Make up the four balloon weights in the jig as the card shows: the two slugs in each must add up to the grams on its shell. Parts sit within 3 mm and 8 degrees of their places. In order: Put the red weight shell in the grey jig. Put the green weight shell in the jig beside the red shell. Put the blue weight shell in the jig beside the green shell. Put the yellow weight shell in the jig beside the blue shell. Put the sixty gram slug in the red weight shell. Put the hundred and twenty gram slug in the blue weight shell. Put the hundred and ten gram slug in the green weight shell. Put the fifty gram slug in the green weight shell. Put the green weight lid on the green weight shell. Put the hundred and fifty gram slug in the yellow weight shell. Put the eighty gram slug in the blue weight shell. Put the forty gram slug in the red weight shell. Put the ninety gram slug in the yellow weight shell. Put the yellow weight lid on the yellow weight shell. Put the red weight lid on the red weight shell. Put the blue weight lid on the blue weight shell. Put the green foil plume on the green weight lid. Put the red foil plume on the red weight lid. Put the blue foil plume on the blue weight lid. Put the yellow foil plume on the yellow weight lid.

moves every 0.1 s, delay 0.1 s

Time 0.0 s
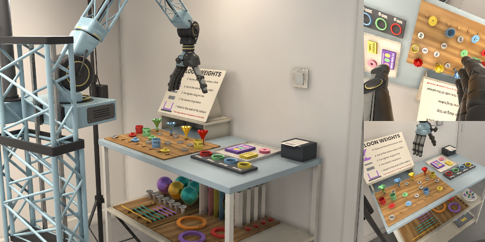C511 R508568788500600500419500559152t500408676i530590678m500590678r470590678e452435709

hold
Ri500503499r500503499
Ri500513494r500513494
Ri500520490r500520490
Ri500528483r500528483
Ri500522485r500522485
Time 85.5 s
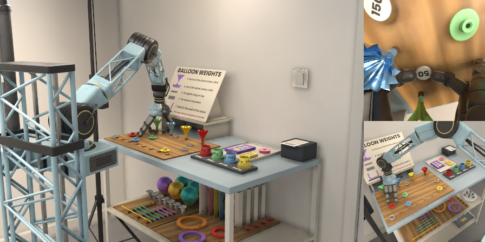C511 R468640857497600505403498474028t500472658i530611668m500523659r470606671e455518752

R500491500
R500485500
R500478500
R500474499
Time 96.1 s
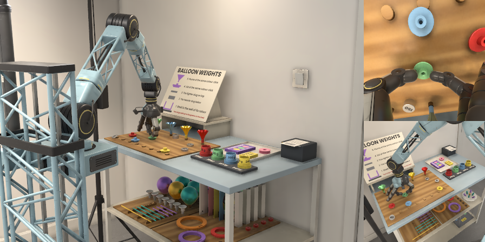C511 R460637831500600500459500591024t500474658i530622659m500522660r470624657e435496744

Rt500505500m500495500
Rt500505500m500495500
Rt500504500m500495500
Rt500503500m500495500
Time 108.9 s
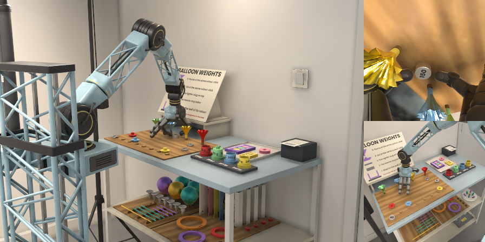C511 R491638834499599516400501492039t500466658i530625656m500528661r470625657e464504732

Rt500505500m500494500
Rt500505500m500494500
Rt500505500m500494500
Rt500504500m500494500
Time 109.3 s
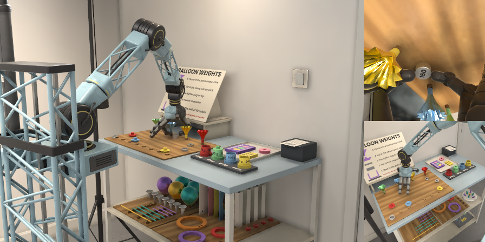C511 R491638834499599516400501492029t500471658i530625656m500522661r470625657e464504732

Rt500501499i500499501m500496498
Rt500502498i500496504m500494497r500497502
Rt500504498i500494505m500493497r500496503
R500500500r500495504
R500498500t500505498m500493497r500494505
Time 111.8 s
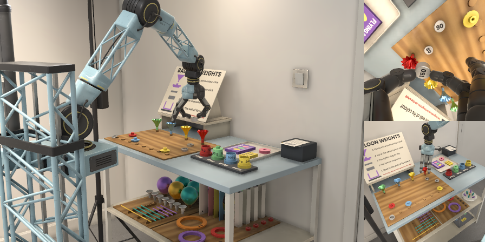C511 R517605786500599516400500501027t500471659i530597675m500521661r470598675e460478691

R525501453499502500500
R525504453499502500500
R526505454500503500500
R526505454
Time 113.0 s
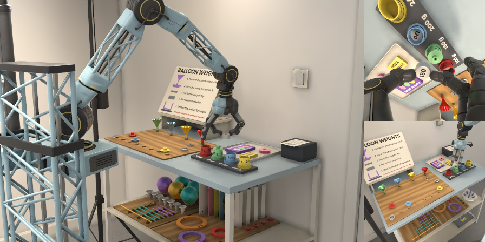C511 R549614725502599516401500512027t500471659i530595676m500521661r470595676e468479663

R525509455500503499500
R522508459
R519507465500502500500
R515506472500502500500
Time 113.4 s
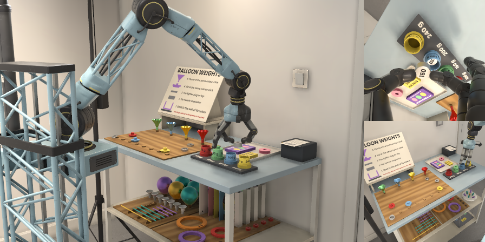C511 R559618706503599516401500515027t500471659i530595676m500521661r470595676e473483655

R510505481
R505503489
R502501495
R501500499
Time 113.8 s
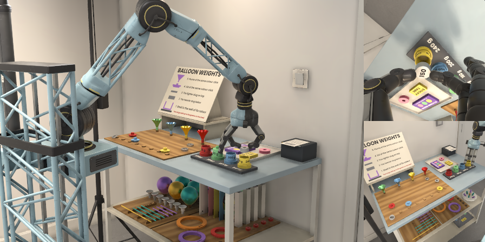C511 R563620699503599516401500516027t500471659i530595676m500521661r470595676e474484653

hold
hold
R500504500500500502500
R500510500501500505500
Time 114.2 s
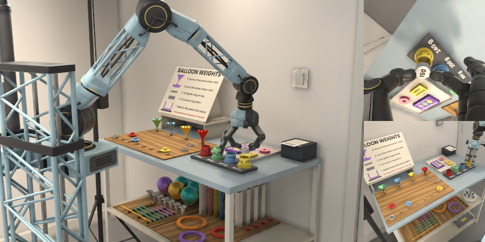C511 R564620699502599516401500516027t500471659i530595676m500521661r470595676e475485653

R501513501501499505500
R500511500501499504500
R499508501
R500507500
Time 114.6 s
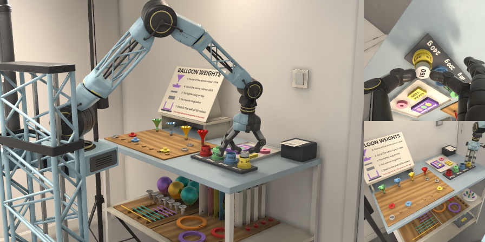C511 R564625699496598517401493515027t500471659i530595676m500521661r470595676e480490651

R500507500
R500508500
hold
hold
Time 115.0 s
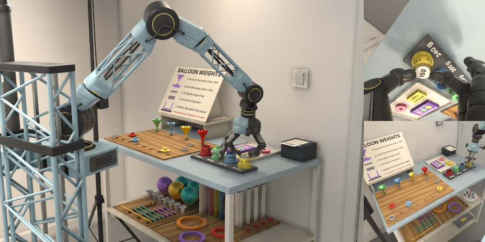C511 R564629699496598517401493515027t500471659i530595676m500521661r470595676e481491651

hold
hold
R499501500t500507497m500489495
Rt500499500m500499500
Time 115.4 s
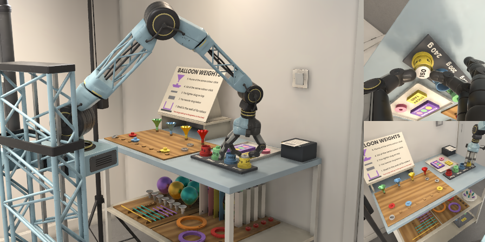C511 R564629699496598517401493515027t500471659i530595676m500521661r470595676e481491651

Rm500501500
hold
Rt500498501m500502500
Ri500502499m500502500r500502499
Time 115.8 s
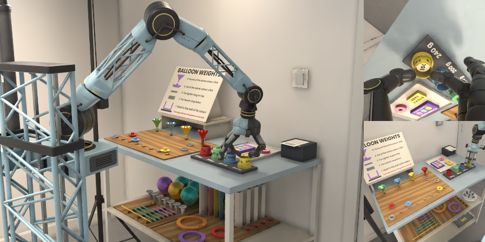C511 R563629699496598517401493515028t500471658i530595676m500522661r470595676e481491651

Rt500493501i500504498m500506500r500504498
Rt500490500i500516492m500509499r500515492
Rt500488501i500520489m500510499r500517491
Rt500490501i500516490r500516490
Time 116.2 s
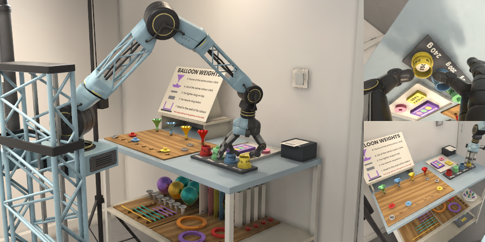C511 R563629699496598517401493515044t500463659i530609669m500530661r470608669e481491651

Rt500498499i500514489m500503499r500514490
Rt500503499i500510492r500511491
R500497501t500505499i500508494r500508493
R500492502i500504497r500505496
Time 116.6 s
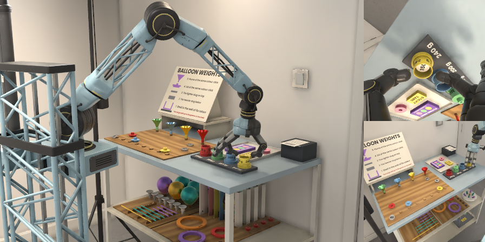C511 R563629699496598517401493515048t500462658i530623658m500533660r470622659e481491651

R496489507499501500500t500503500
R491490515499503500500
R485492525498505501500i500502498
R480493535498506501500
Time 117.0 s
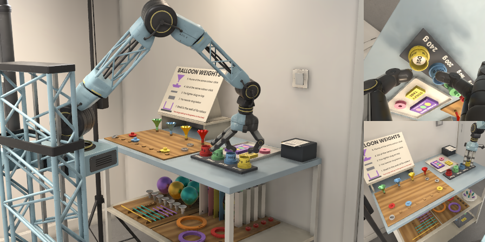C511 R560624705496599516402493520045t500465658i530622659m500533660r470625657e478487656

R475494542498507501500
R473495544497507500500
R473498545497508500500
R474499546497508501500
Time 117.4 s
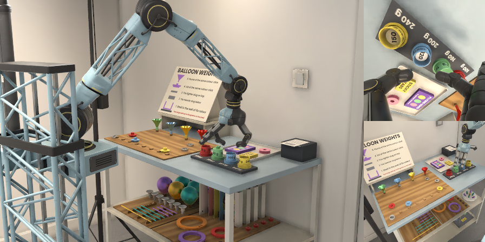C511 R549623724497599513405494531045t500465658i530623659m500533660r470625657e473483668

R473501545497507501500
R473502545498507500500
R473503546498508500500
R473504546497508500500
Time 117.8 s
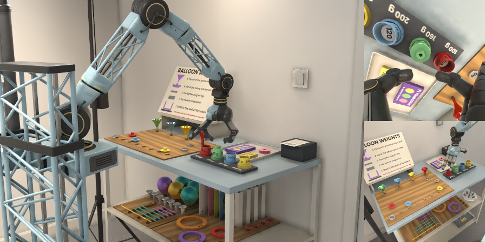C511 R537623744498600509410494542045t500465658i530623659m500533660r470625657e469482682

R473506546497508500500
R473506546498508500500
R473507545498507500500
R473507545498507500500e489505536
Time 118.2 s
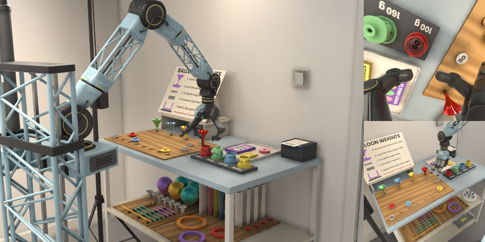C511 R526626764498600505415496553045t500465658i530623659m500533660r470625657e465483696

R473507546497508500500e488506537
R472506546497508499500
R475506542498507499500
R478506537499506500500
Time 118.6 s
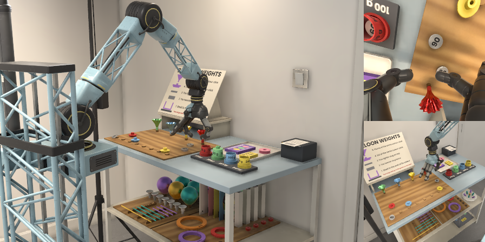C511 R513630785499600501423499564045t500465658i530623659m500533660r470625657e461487711

R483505529499505500500
R489503519
R494502510500501499500
hold
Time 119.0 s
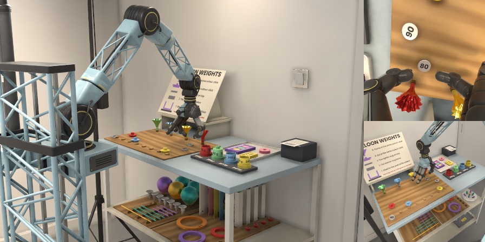C511 R509631793500600500426500567045t500465658i530623659m500533660r470625657e458489718

R500500500500500500500
hold
hold
R500508500
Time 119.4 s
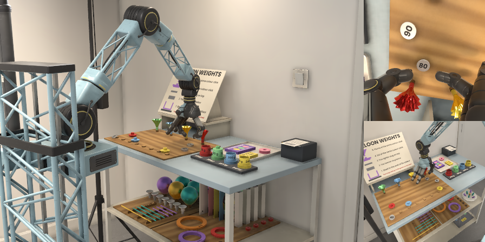C511 R509631793500600500426500567045t500465658i530623659m500533660r470625657e458489718

R500515499
R500519500
R500517500
R500513500
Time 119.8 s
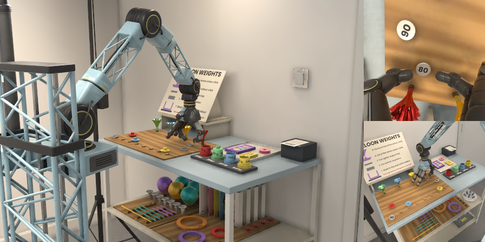C511 R509638793500600500426500567045t500465658i530623659m500533660r470625657e461492721

R500508500
R500504500
hold
R500500500
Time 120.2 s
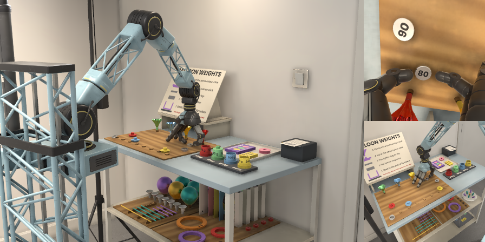C511 R509640793500600500426500567045t500465658i530623659m500533660r470625657e462494722

hold
Ri500502498m500498500
Rt500503500m500495500
hold
Rt500504500m500495500
Rt500506500m500495500
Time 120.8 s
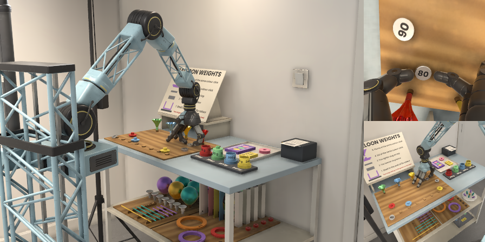C511 R509640793500600500426500567038t500467658i530622660m500528660r470625657e462493722

Rm500495500
Rt500504500m500495500
Rt500503499m500495500
Rt500498499m500495500
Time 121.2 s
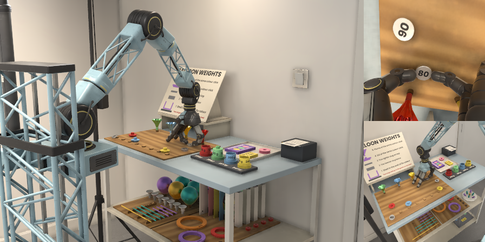C511 R509640793500600500426500567028t500472658i530622660m500523660r470625657e462493722

Rt500500499m500498499
Rt500502499i500500499m500496498r500497503
Rt500503499i500498501r500495504
R500499500t500505499i500498502m500496499r500494505
R500497500i500499501m500495498r500494505
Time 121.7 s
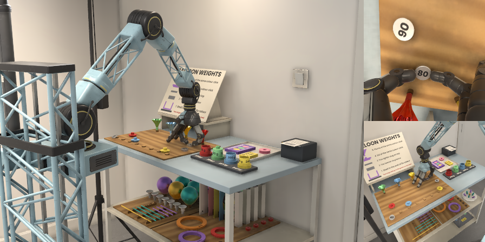C511 R509640793500600500426500567028t500471658i530617664m500522660r470621660e462493722

R500495500t500506498i500499500m500493497r500492506
R500493500t500506498i500498501m500492497r500492506
R500490500t500507497i500497502m500491496r500493505
R500483499i500492505m500490496r500493505
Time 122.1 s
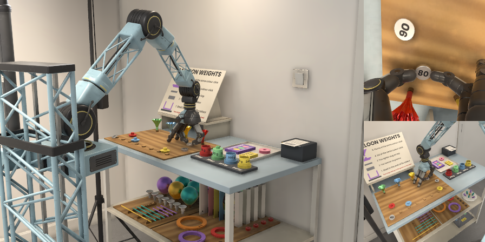C511 R509638793500600500426500567027t500472658i530614665m500522660r470613667e461492721

R501478497500501500500t500507497m500489495r500493504
R505475491500504501500t500508497i500492505m500488495r500494503
R509474484500507501500i500492505r500495503
R514474475500510500500i500492505r500494503
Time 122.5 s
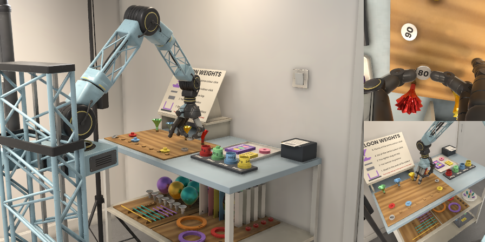C511 R511627789500600500430500571027t500472659i530605671m500522661r470604672e458487715

R517477469500513500500i500493504m500488494r500493503
R522480462500515500500
R524484457500517500500r500495502
R525487454499518500500
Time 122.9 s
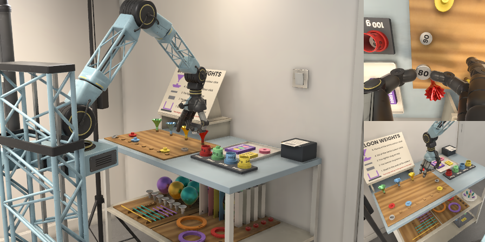C511 R519619775500600501444499583027t500472659i530599675m500522661r470597675e455480705

R525491455499518501500
R525495455500519500500
R525498454500519500500
R524501455499518500500
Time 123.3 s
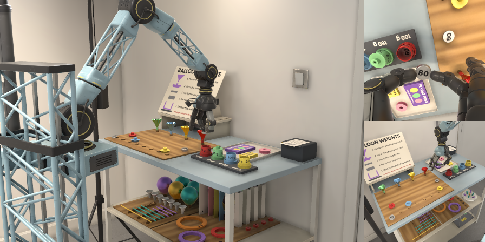C511 R530616756500600501470499595027t500472659i530598675m500522661r470595676e456478698

R526503455499518500500
R525505455499518500500
R525506455499518500500
R524507456500517500500
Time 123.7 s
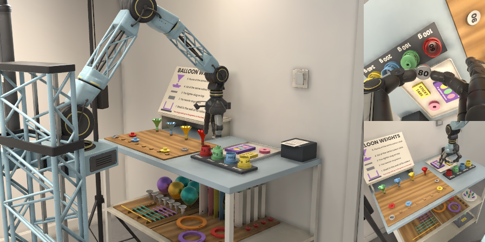C511 R540617736500600500497500600027t500472659i530598675m500522661r470595676e459478693

R523507459500516499500
R519507465500514499500
R514507473500511500500
R510505481499508500500
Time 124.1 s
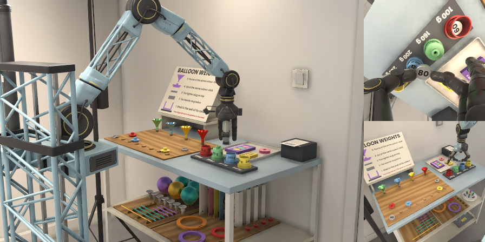C511 R549621719500600501520499598027t500472659i530598675m500522661r470595676e464480689

R506504488499505500500
R502502496
hold
hold
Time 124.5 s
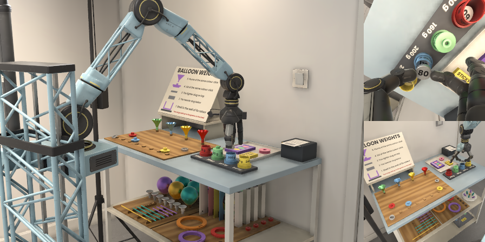C511 R552622715500600500526500597027t500472659i530598675m500522661r470595676e465481689

hold
R500506500
R501511499
R501513499
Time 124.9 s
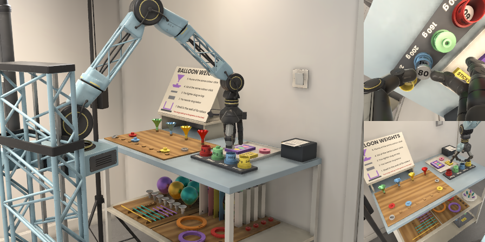C511 R552624715500600500526500597027t500472659i530598675m500522661r470595676e466482689

R500511500500500499500
R500510500
R500508500
R500505500
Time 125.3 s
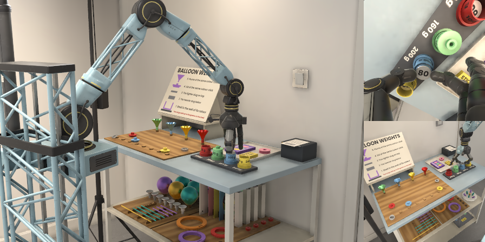C511 R552629715500600500526500597027t500472659i530598675m500522661r470595676e468483690

hold
hold
Rt500506498i500499500m500490496
Rt500502499m500497498
Rt500499500i500501500m500501500
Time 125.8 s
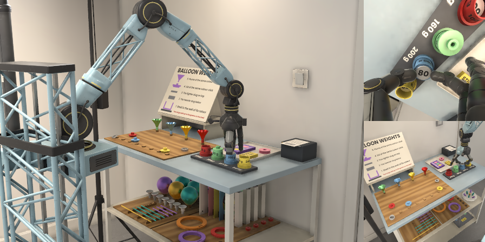C511 R552629715501600500526500597027t500472659i530597675m500522661r470595676e468483690

Ri500501500
Rt500498500m500501500
Rm500502500
Rt500495500m500505500
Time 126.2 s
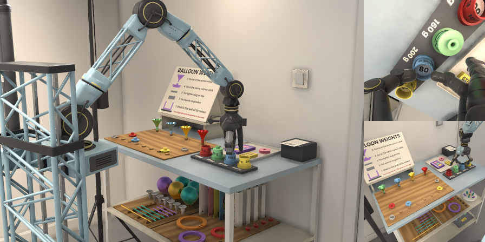C511 R552629715501600500526500597028t500471658i530598675m500523660r470595676e468484690

Rt500492500i500508495m500510500r500510495
Rt500488501i500515491m500513500r500519489
Rt500489501i500520487m500512500r500520488
R500499500t500497500i500515489m500504500r500518488
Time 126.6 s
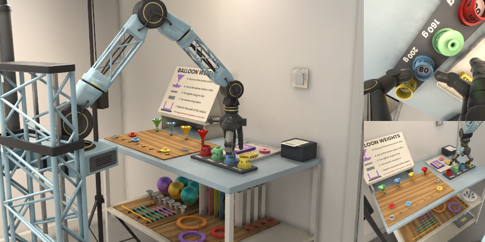C511 R552630715501600500526500597050t500462659i530612667m500535660r470611667e469484690

R499495501t500503499i500510492m500499500r500512491
R497490503i500507494m500497500r500508494
R490487508501500500500r500504496
R483487514501500501500t500502500i500503497r500502498
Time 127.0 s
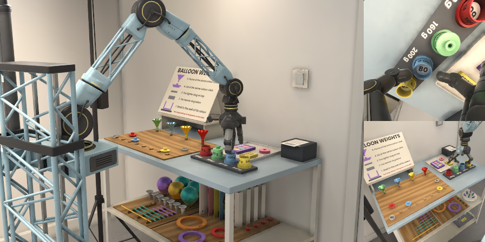C511 R549625717500600501526499597047t500464658i530623658m500534660r470623658e466481690

R474488522501500501500
R466491529502500501500r500503497
R462491533502500501500r500503497
R460492534502500501500r500503497
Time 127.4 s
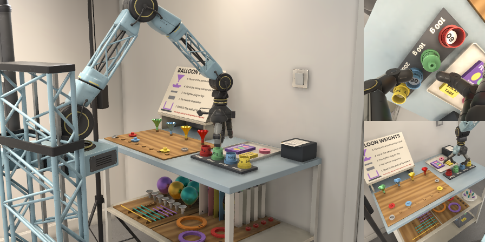C511 R536622728500600503526497597046t500465658i530624657m500534660r470620661e457476691

R460495534502500502500
R459496534502500502500r500503497
R460497534502500501500r500506494
R460497534502500501500
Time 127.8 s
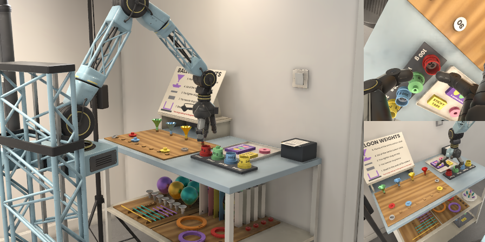C511 R519620743498600506526495596046t500465658i530624657m500534660r470618663e448472694

R459498534502500502500r500507494
R460500535502499502500e483496510
R460501535503499501500r500504497
R459501534503500501500r500502498
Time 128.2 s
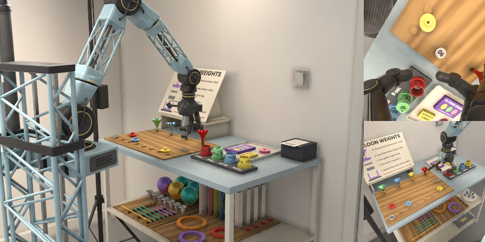C511 R501620759497600509526492596046t500465658i530624657m500534660r470624658e440470698

R460501533502500502500r500501499
R460503534502500502500
R460504535502500501500
R459504534503500501500
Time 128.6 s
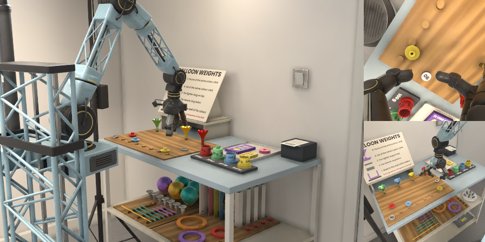C511 R484621774495599511526490596046t500465658i530624657m500534660r470624657e435470703

R460504534
R460504534502500502500
R459505534503500502500
R460505534503500501500
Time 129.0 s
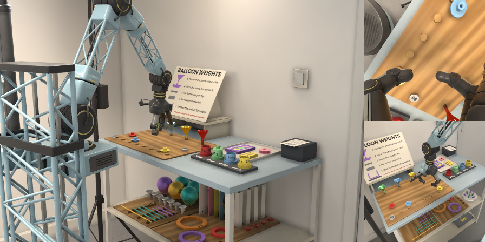C511 R466623789493599514527488596046t500465658i530624657m500534660r470624657e430471709

R460505534503500501500
R459506535
R460506534502499501500
R460506534503499501500
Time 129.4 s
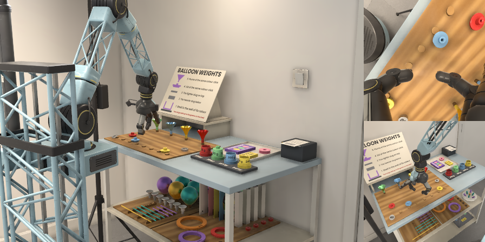C511 R448625804492598517526486595046t500465658i530624657m500534660r470624657e426474718

R460505534503500501500
R459505533503500502500
R459505534
R461505534503500501500
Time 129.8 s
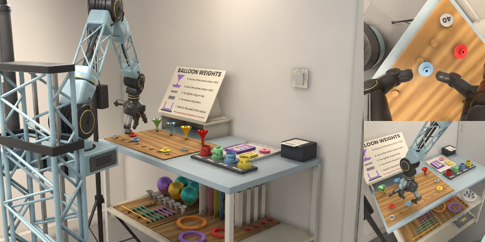C511 R431628819491598520527483595046t500465658i530624657m500534660r470624657e420477726

R460505534503500501500
R461504533503500501500
R465503530
R470503525502500501500
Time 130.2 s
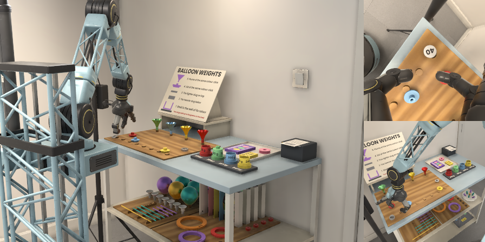C511 R414630834490597523527481594046t500465658i530624657m500534660r470624657e413482735

R479502517
R488501510
hold
R499500501
